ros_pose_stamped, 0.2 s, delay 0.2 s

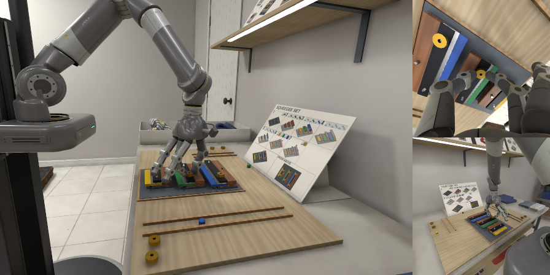R 513 -100 73, -4 -3 -100, -82 -57 5, 18, tips 0 -22 176, 30 111 168, 0 19 178, -30 111 168. Base. Camera 448 -776 341, 16 96 -23, 99 -16 4
pose: {position: {x: 0.5126, y: -0.1002, z: 0.0733}, orientation: {x: 0.887, y: -0.461, z: -0.011, w: 0.021}}
gripper: {position: 0.0184}
thumb: {thumb_x: 0.0000, thumb_y: -0.0223, thumb_z: 0.1760}
index: {index_x: 0.0303, index_y: 0.1106, index_z: 0.1676}
middle: {middle_x: 0.0000, middle_y: 0.0193, middle_z: 0.1779}
ring: {ring_x: -0.0303, ring_y: 0.1106, ring_z: 0.1677}
base: {forward: 0.0000, left: 0.0000, turn_left: 0.000}

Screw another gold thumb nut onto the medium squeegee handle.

pose: {position: {x: 0.5117, y: -0.1002, z: 0.0721}, orientation: {x: 0.592, y: -0.806, z: -0.023, w: 0.013}}
gripper: {position: 0.0033}
thumb: {thumb_x: 0.0000, thumb_y: -0.0183, thumb_z: 0.1747}
index: {index_x: 0.0303, index_y: 0.1108, index_z: 0.1676}
middle: {middle_x: 0.0000, middle_y: 0.0150, middle_z: 0.1766}
ring: {ring_x: -0.0303, ring_y: 0.1111, ring_z: 0.1672}
